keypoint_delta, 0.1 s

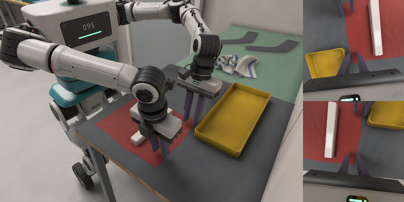R 13 481 370, 10 99 12, 76 0 -65, 26. L 123 481 499, -10 99 -12, -76 0 65, 26. Base. Camera 514, -2 62 78, 100 3 0

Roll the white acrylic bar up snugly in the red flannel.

R500504499 L500504500501500499501500499
